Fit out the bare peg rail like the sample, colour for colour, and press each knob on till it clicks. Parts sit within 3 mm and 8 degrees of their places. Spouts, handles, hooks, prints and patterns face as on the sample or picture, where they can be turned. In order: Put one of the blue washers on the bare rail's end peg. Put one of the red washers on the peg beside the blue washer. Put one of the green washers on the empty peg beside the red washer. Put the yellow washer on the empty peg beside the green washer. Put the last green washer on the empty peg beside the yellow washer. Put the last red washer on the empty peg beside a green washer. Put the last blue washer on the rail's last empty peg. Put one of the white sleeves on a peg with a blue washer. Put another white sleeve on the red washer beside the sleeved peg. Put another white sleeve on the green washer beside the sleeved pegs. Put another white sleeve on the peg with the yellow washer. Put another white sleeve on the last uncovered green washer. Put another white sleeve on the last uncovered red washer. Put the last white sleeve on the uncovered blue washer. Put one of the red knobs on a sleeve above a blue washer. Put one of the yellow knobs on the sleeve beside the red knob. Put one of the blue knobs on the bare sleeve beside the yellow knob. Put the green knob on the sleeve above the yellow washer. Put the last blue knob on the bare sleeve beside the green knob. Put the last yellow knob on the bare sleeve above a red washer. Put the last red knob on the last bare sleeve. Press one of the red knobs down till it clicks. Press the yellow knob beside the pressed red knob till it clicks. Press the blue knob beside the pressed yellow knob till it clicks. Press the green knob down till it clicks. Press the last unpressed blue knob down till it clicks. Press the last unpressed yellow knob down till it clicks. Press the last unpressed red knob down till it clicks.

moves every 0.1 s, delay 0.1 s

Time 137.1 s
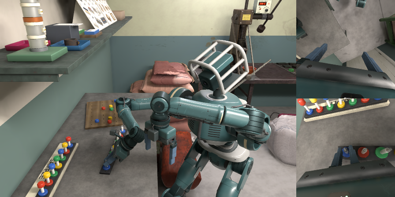C524 R448680468430571494492500600021e463638542 L510633423500600500570500429110e583594415

R499475503500501499500
R499467508500502498500
R497472523500505495503
R494484538500507492500
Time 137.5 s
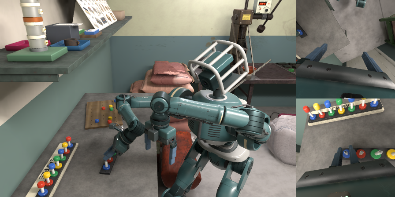C524 R448671470430572495493500600021e463633544 L510633423500600500570500429110e583594415

R492495547500509490500
R493501549500510490500
R493504549500510490500
R493504549499510490504
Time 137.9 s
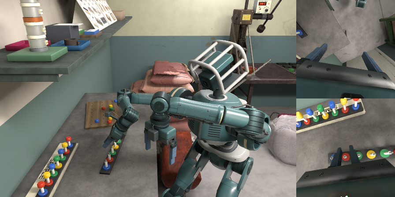C524 R445667488440580503505500600024e464633559 L510633423500600500570500429110e583594415

R493504550499510489500
R493504549498510489500
R494504549498510489500
R494504549498510490503
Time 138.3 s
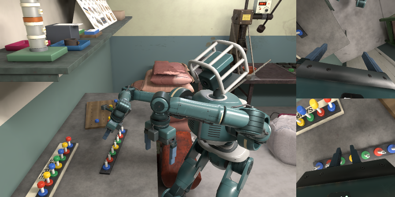C524 R442668509455589509520501598028e468634578 L510633423500600500570500429110e583594415

R494504549498510490500
R494504549497510490500
R494504549496510490500
R494504548496510490503
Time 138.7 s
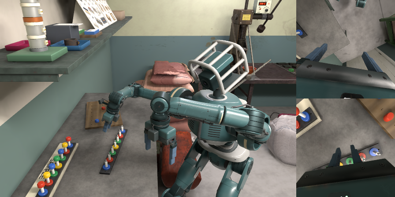C524 R439670530470595511534500594031e477635594 L510633423500600500570500429110e583594415

R493505549496510490500
R493505549496509491500
R493504549496509491500
R493504549495510491503e518504516 Le500500500
